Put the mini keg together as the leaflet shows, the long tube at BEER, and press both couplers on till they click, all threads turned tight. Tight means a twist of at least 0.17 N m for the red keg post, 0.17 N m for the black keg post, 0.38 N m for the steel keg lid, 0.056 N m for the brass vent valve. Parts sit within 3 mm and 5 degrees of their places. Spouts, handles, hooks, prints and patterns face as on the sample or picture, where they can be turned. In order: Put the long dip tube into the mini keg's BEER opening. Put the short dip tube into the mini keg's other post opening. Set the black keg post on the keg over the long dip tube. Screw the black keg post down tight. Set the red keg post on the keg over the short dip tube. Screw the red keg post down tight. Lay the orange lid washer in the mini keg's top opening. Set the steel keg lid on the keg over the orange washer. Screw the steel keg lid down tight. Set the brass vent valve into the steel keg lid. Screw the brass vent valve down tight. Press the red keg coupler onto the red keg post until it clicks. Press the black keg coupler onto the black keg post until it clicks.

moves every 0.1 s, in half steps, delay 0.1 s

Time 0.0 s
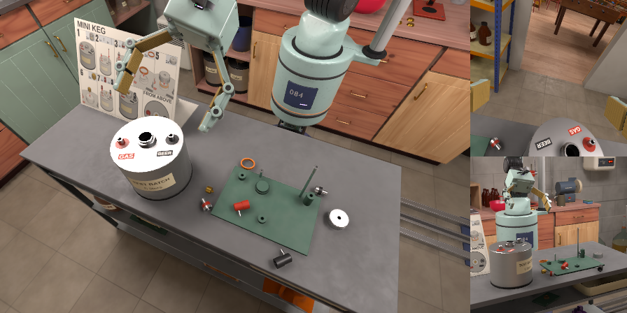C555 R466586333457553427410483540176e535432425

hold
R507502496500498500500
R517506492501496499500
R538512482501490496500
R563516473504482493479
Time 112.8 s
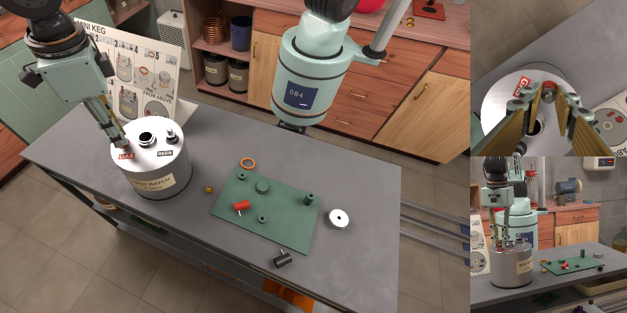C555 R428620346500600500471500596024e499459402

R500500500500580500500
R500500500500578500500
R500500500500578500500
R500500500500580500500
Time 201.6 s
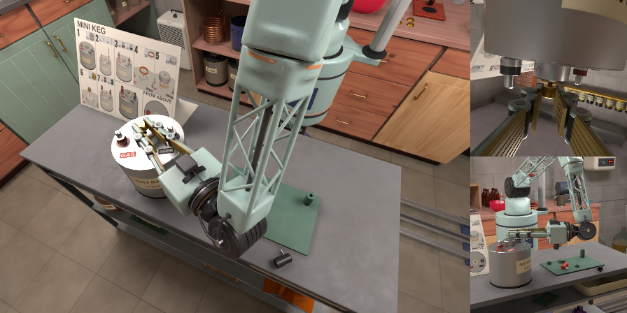C555 R448615346432500573427500432020e526509334

R500510500
R500512500
R500510500
R500506500
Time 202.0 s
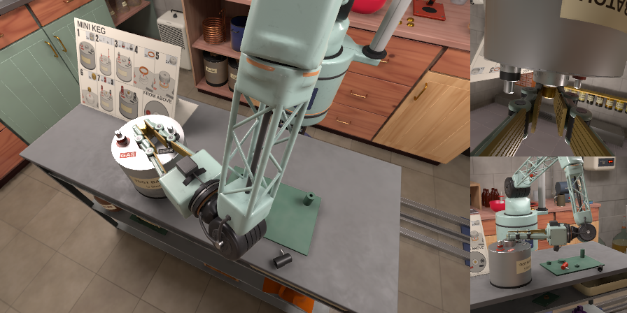C555 R448617346432500573427500432020e526511333

hold
hold
R500502500499500499510
R500500500499500499508
R500498500497500497500
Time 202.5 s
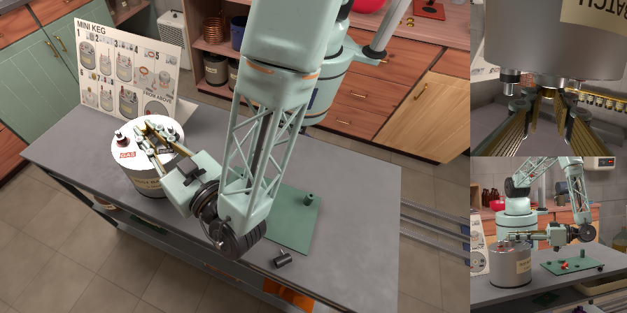C555 R448617347432500573427500432020e526511333

R500496500493500493500
R500496500486500486500
R500494500479500481500
R501492501475500477500
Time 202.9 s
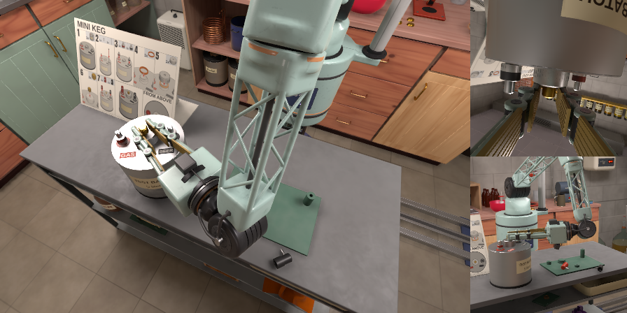C555 R448617346432510573427500432028e527502337

R500492500474500476504
R500492500472500474500
R499494501472500474504
R499492501472502474500
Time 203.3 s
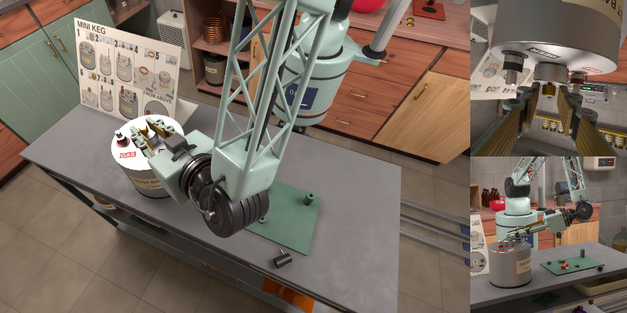C555 R448615346435531569427500431032e529489346

R499494501471502473500
R499494501471500473500
R499494504472500474500
R497496503472500474500
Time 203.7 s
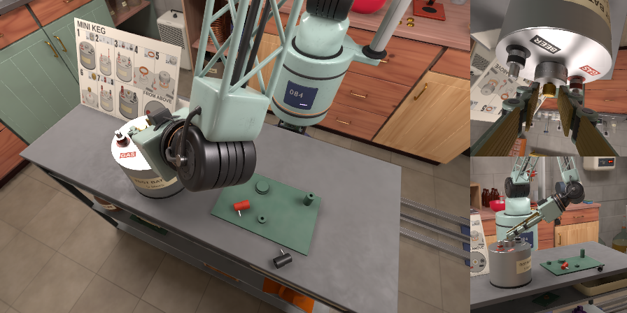C555 R447614347444558559427500431032e528470363

R497496503472500474500
R496494504471500473500
R496496504471502473500
R496498504472502474500
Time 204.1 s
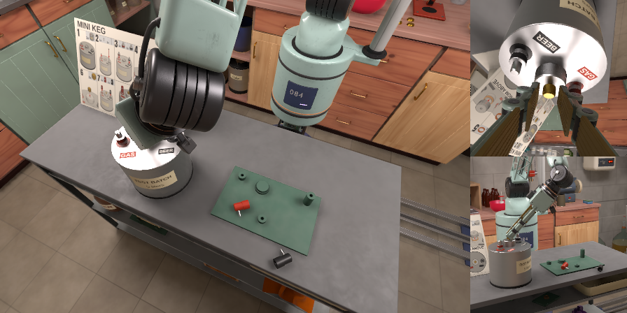C555 R447613348457578545427500431032e525459378

R497500503472500474500
R496500504472500474500
R496498507472500474500
R494502506474500473500
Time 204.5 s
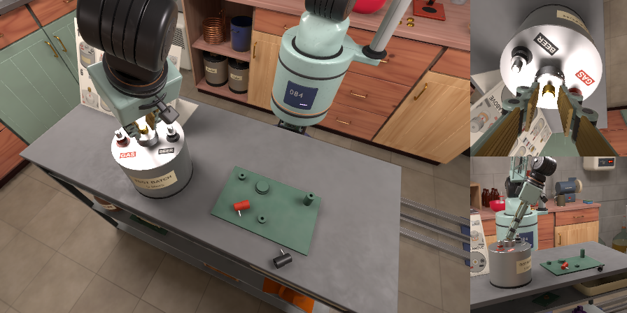C555 R446613348471590531427500432032e522453388

R496502507474500473500
R496502504474500476500
R497502506475500477500
R499504504481500480500
